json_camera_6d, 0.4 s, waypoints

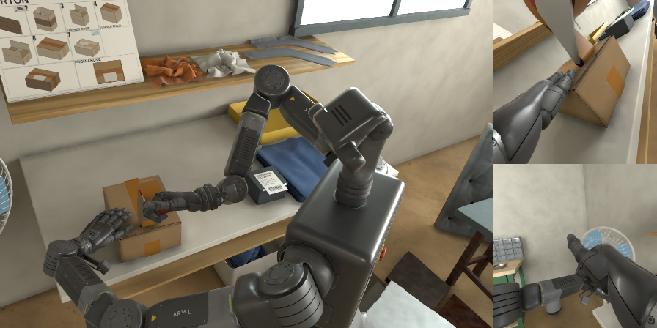R -218 153 937, -54 79 -30, -77 -61 -21, 0, tips 66 94 79, 22 44 73, 5 42 70, -12 44 73, -30 52 82. L -392 239 1216, 5 48 88, -33 84 -44, 29, tips 55 -104 74, 27 -143 97, 4 -153 102, -18 -145 97, -40 -123 85. Base. Camera 1805, 10 -80 -60
{"right": {"position": [-0.218, 0.153, 0.937], "rotation": [0.343, -0.117, -0.932, -0.767, -0.608, -0.206], "gripper": 0.000, "thumb": [0.066, 0.094, 0.079], "index": [0.022, 0.044, 0.073], "middle": [0.005, 0.042, 0.070], "ring": [-0.012, 0.044, 0.073], "little": [-0.030, 0.052, 0.082]}, "left": {"position": [-0.392, 0.239, 1.216], "rotation": [0.942, 0.270, -0.200, -0.332, 0.836, -0.437], "gripper": 0.029, "thumb": [0.055, -0.104, 0.074], "index": [0.027, -0.143, 0.097], "middle": [0.004, -0.153, 0.102], "ring": [-0.018, -0.145, 0.097], "little": [-0.040, -0.123, 0.085]}, "base": [0.000, 0.000, 0.000]}

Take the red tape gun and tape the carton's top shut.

{"right": {"position": [-0.214, 0.161, 0.932], "rotation": [0.345, -0.124, -0.930, -0.765, -0.611, -0.202], "gripper": 0.000, "thumb": [0.064, 0.096, 0.079], "index": [0.022, 0.044, 0.070], "middle": [0.005, 0.042, 0.067], "ring": [-0.012, 0.044, 0.070], "little": [-0.029, 0.051, 0.080]}, "left": {"position": [-0.392, 0.243, 1.217], "rotation": [0.943, 0.266, -0.202, -0.330, 0.830, -0.450], "gripper": 0.027, "thumb": [0.055, -0.104, 0.075], "index": [0.026, -0.142, 0.099], "middle": [0.004, -0.149, 0.106], "ring": [-0.018, -0.143, 0.099], "little": [-0.040, -0.123, 0.086]}, "base": [0.000, 0.000, 0.000]}
